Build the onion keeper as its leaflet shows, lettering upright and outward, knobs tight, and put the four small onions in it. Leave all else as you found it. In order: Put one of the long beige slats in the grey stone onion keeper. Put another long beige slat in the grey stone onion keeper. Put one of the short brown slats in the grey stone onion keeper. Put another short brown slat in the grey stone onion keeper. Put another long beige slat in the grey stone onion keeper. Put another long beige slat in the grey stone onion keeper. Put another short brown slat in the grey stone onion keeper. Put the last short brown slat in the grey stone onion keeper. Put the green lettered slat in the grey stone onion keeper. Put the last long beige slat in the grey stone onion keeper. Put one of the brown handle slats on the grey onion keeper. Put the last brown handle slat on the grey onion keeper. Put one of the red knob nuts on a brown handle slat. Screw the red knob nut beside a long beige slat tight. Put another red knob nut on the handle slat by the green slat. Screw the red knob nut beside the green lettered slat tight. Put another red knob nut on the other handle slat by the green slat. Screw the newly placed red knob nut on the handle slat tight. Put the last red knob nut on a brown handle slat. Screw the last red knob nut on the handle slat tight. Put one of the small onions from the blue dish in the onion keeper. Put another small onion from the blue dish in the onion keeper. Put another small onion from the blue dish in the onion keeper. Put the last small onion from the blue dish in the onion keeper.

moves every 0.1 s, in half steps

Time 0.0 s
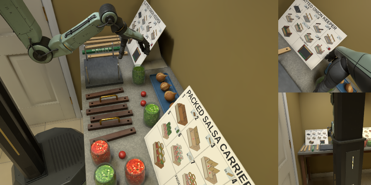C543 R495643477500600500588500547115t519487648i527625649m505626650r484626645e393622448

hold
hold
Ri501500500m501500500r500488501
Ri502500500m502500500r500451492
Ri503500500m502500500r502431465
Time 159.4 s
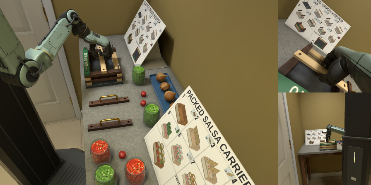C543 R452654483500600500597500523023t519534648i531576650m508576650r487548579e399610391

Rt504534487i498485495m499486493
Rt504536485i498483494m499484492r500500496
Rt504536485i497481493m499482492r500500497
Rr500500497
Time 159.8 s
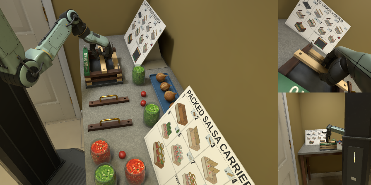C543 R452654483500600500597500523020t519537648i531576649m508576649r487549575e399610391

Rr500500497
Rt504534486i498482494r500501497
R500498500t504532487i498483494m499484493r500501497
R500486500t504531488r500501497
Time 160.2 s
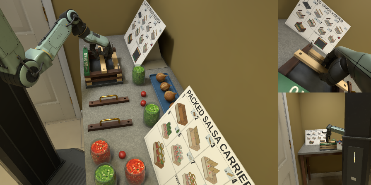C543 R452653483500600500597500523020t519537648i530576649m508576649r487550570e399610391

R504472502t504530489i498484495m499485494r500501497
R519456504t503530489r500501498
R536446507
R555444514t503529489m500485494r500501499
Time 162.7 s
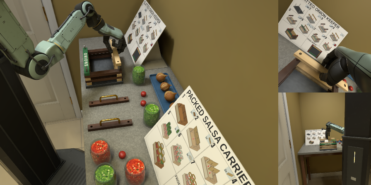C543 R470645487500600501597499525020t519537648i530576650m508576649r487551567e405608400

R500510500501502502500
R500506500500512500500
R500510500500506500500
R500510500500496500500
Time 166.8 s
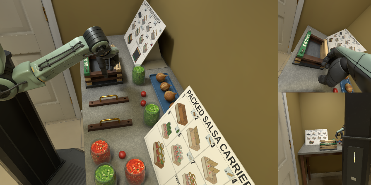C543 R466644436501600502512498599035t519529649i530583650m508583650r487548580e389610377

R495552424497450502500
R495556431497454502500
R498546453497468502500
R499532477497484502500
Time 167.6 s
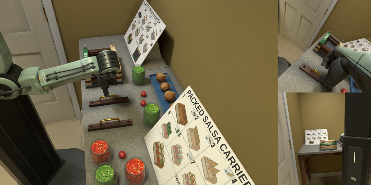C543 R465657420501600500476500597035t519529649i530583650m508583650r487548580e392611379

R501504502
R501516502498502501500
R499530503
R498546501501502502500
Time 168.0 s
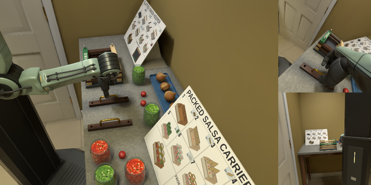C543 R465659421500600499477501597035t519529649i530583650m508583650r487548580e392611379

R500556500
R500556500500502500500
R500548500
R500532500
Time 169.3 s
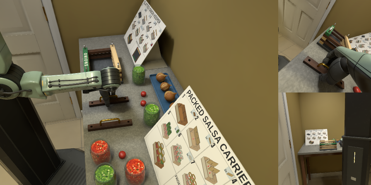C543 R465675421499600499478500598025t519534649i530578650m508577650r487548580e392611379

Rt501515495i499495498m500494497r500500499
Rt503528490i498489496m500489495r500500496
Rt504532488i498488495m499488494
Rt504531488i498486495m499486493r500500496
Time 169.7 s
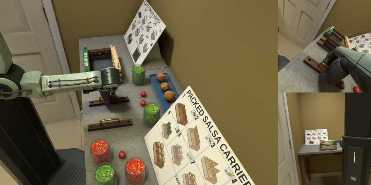C543 R465675421499600500478500598020t520537648i530577650m508576650r487548576e392611379

Rt504532487i498484495m499484493r500500497
Rt504534486i498483494r500500497
R500500500m499484493r500501497
R500498500t503532487i499484494r500501497
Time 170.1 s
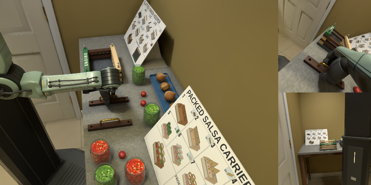C543 R465675421499600500478500598020t520538648i530577649m508576649r487549572e392611379

R500486500t503531488i499484495m499485493r500501497
R498470504t503530488i498485495r500501497
R493448519t503529489m499486494
R491434537t503528489i498486495r500501498
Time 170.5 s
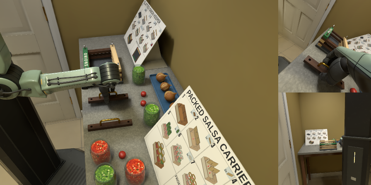C543 R464668423500600500478500598020t519538648i530577649m507576649r487550569e391611378

R484430556500498500500t503528490i499486496r500502499
R480432568
R479432574
R479432574t502527490m500487494
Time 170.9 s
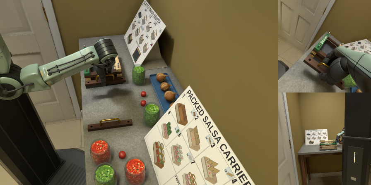C543 R460653437500600499478501597020t520537648i530577650m507576649r487552567e393611378

R479432574t502526491i498487496
R481434573m500487495
R482446567503498501500t502525491
R486460555
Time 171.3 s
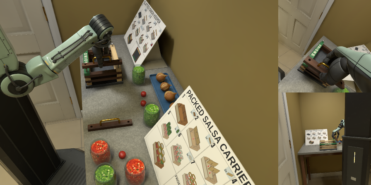C543 R456639452500600499477501597020t519537648i530577650m508576650r487552568e399611382

R492480534
R497498514
R499502503t502526490m499487494
R500500500
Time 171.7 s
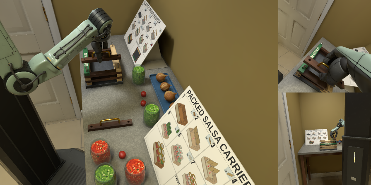C543 R455637457500600500477500597020t519537648i530577650m508576650r487552568e401610383

hold
Rt502528490i499486495m499486494
R500502500
R503510493500498500500
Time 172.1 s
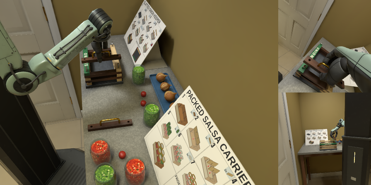C543 R455637457500600500477500597020t519537648i531576649m508576649r487552568e401610383

R503520486500496500500t503529489
R502524489
R501522497
R500516500i498486495m500485493
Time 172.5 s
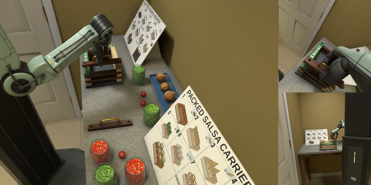C543 R455641455500600500475500597020t519537648i531576649m508576649r487552568e400610382

R500512500
R500510500
R500508500t503530489
R500506500
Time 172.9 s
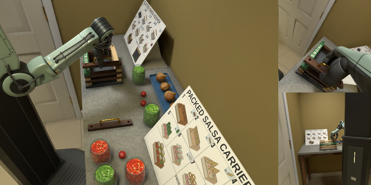C543 R455644455500600500475500597020t519537648i531576649m509576649r487552568e399611382

hold
Rt504531488
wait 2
R500498500
R500494500
R500488500
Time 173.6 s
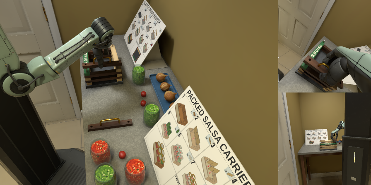C543 R455644455499600500475500597020t519537648i531576649m509576649r487552568e399611382

R500482500
R500484500
R500490500
R500494500
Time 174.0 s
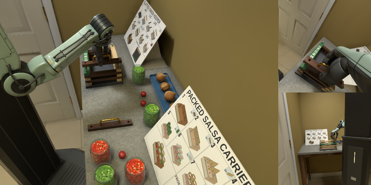C543 R455641455500600500475500597020t519537648i531576649m509576649r487552568e400610382

hold
hold
R497502499502502499500
R497504499502504496500
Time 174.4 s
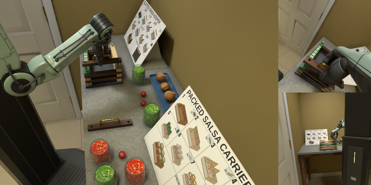C543 R455641456500600500476500597020t519537648i531576649m509576649r487552568e399611382

R497504499
R497506499
R500510500
R500512500
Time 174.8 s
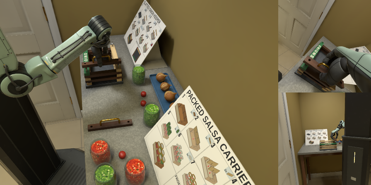C543 R455642456502600501477500597020t519537648i531576649m509576649r487552568e398611381

R500510500
R499508498
R499504498
R500502500
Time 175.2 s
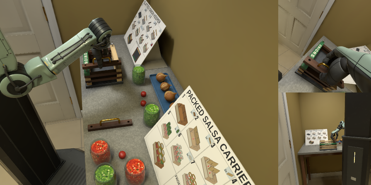C543 R455644455502600501477500597020t519537648i531576649m509576649r487552568e397611381

Rt505531488m498484493
hold
hold
R500504500500496500500
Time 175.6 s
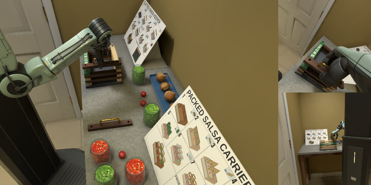C543 R455644456501600501477500597020t519537648i531576649m508576649r487552568e397611381

R502510499500492500500
R502510499500504500500t504532487i498485495
R500506500500516500500
R499506498500508500500
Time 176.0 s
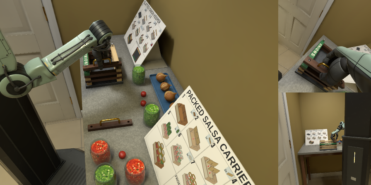C543 R455647456501600501479500598020t519538648i531576649m507576649r487552568e396611380

R499506498500496500500m500483492
hold
hold
Rt504532488
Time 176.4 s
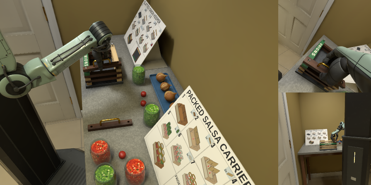C543 R455647455501600501477500597020t519537648i531576649m509576649r487552568e397611380

R500500500
R500498500
R500492500500498500500t504531488m498484493
R500486500
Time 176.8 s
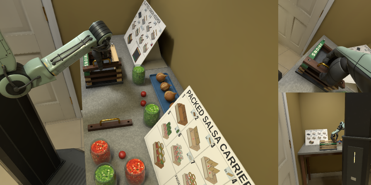C543 R455647455502600501477500597020t519537648i531576649m509576649r487552568e397611380

R500490500499504503500t504530489
R500500500499508503500
R500506500500496500500
R500506500500486500500
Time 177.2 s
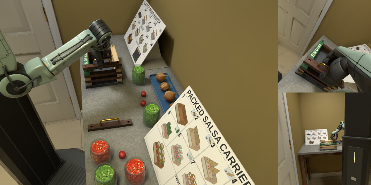C543 R455646456501600501477500597020t519537648i531576649m508576649r487552568e397611381

R500508500500494500500
R499510498500504500500
R499506498
R499500498500502500500
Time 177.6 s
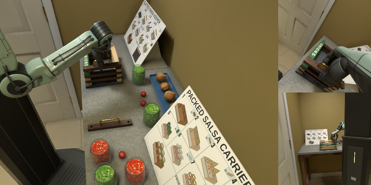C543 R455647456501600501476499597020t520537648i530576649m508576649r487552568e397611380

hold
hold
R500504500i498486496m500485494
R500510500
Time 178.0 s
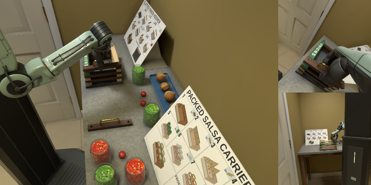C543 R455647456501600501476499597020t519537648i530576649m508576649r487552568e397611380

R500510500
R500508500t503522493i499489497m499489496
Rt501508498i500496499m499496499
Rt500499500i499500500m499500500
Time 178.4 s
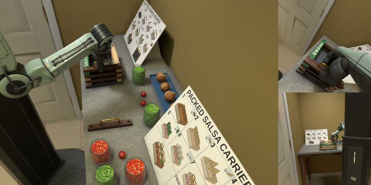C543 R455650456500600501476499597021t520536648i531576650m508576650r487552568e397611380

Ri500501500m500501500
Ri500501500
Rt500500499i500501500m500501500
Rt500498500i500503500m500503500
Rt500494500i500506500m500506500r500498503
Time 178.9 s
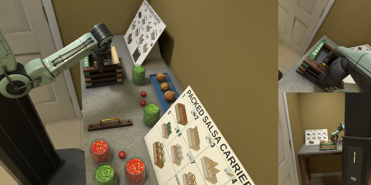C543 R455650456501600501476499597026t519534648i531579650m508579650r487552568e397611380

Rm500505500r500497507
Ri500502500m500502500r500497508
Rt500499500r500499507
Rr500500505
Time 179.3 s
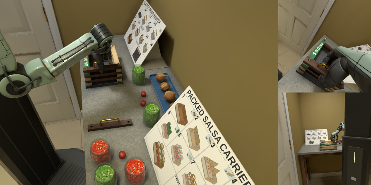C543 R455650456501600501476499597036t519529648i531584650m508583650r487549575e397611380

Rr500500503
hold
hold
R500484500
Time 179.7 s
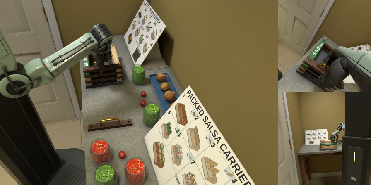C543 R455649455500600501476500597036t519529648i531583650m508583650r487549579e397611380

R500466500
R503446498499506498500
R506436491500514500500
R515444483501530502500
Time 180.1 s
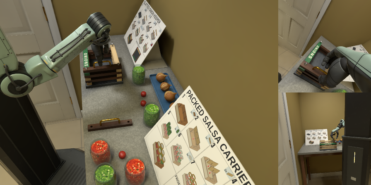C543 R456637454501600501485499599036t519529648i531583650m508583650r487549579e398611381

R526460473500546500500
R530472466498556501500
R532476465498562501500
R531482463500564500500
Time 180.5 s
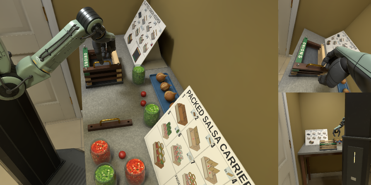C543 R463631447500600500528500596036t519529648i531583650m508583650r487549579e393611378

R528486462500562500500
R527490461499562498500
R526492459499562498500
R523496458499564498500
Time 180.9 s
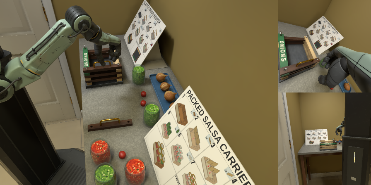C543 R468628438500600501570500572036t519529648i531583650m508583650r487549579e386610374

R520502458499564498500
R519504456499562498500
R518506455497562499500
R516508456497562499500
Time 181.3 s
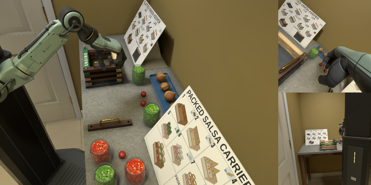C543 R473629428500600501595500531036t519529648i531583650m508583650r487549579e382609370

R513512455498562501500
R511518452498564501500
R510522450497564499500
R509524448497562499500
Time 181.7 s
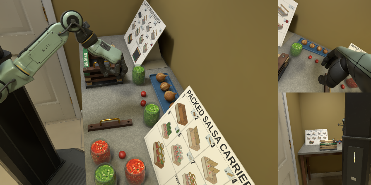C543 R475633417500600501598500483036t519529648i531583650m508583650r487549579e382609369

R507526450497562499500
R505530449498564501500
R504534447498564501500
R502536446498562501500
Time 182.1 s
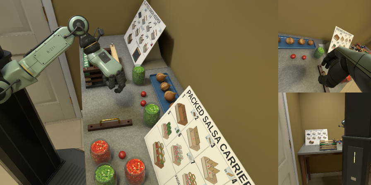C543 R476639407500600502582501443036t519529648i531583650m508583650r487549579e384610371

R501540444497562502500
R497544442497564502500
R495546441497562499500
R495548446497558499500
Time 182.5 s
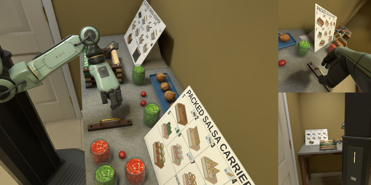C543 R475649393501600501542501409036t519529648i531583650m508583650r487549579e387610374

R495548453497552502500
R495538467497536502500
R498526482498518501500
R498514494
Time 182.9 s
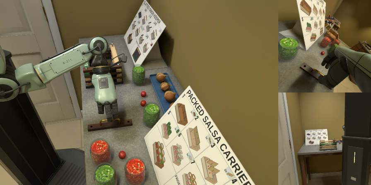C543 R475657387500600500520500402036t519529648i531583650m508583650r487549579e389610376

R499504498
R500500500500500500500
hold
R500504500
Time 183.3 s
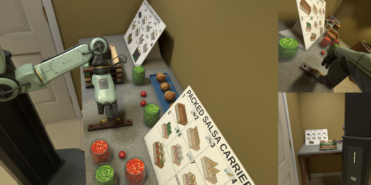C543 R475657387500600500520500402036t519529648i531583650m508583650r487549579e389610376

R499516496
R500530493500502500500
R501546494
R502556496
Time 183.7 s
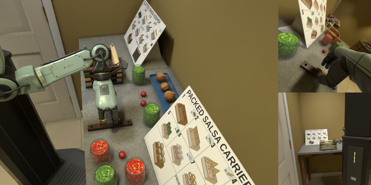C543 R475665386500600500519500402036t519529648i531583650m508583650r487549579e389610376

R501554497
R499546498
R500534500
R500520500
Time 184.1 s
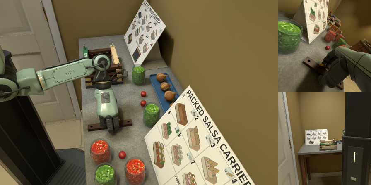C543 R475674385500600500519500402036t519529648i531583650m508583650r487549579e389610376

R500508500
hold
hold
Rt500503500i500497500m500497500
Rt500506500i500496500m500495500
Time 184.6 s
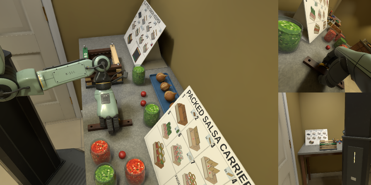C543 R475675385500600500519500402032t519530648i531582650m508581650r487549579e389610376

Rt500504500i500496500m500495500
Rt500504500i500496500m500495500
Rt500503500i500496500m500496500
Rt500501500i500496500m500497500
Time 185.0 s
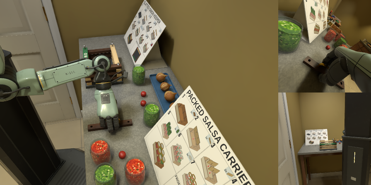C543 R475675385500600500519500402024t519534649i531577650m508576650r487549579e389610376

Rt501513496i499495498m499494497r500500499
Rt503527491i498489496m499487494r500500496
Rt504538485i498483494m499483492
Rt504536485i498483494m499483492r500500496
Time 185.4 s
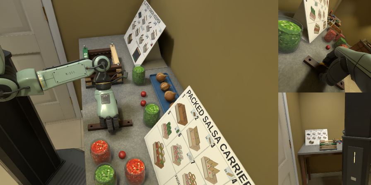C543 R475675385500600500519500402020t520537648i531576649m508575649r487549575e389610376

Rt504536485i498481494m499481492r500500497
R500500500r500500497
Rt503534486i497482494r500501497
Rt503531488i497484494m499483492r500501497
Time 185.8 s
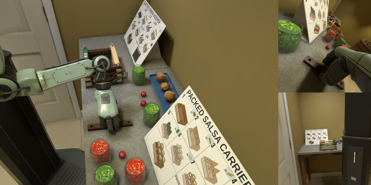C543 R475675385500600500519500402020t520537648i530576650m508575650r487549571e389610376

Rt502528490i498486495m499485493r500501497
R498492501t502524492i499488496m499487494r500501497
R498478501t502523492m500488495
R495458511498490501500t502523493i498489497r500502499
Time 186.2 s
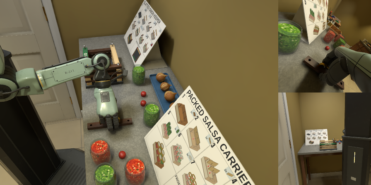C543 R475671386500600500520500402020t520536648i531576650m508575650r487551568e388610376

R486440526498476501500t501522493
R475432543500462500500
R467432555500448500500
R464436565500440500500
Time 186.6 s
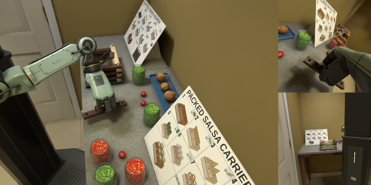C543 R469656396500600499551499414020t520536648i530575650m509575650r487552568e383610370

R464440569501440502500t502524492i499489496
R465444571501440502500
R468450571501438502500
R470454575501438502500t502525491i498488496m499487494
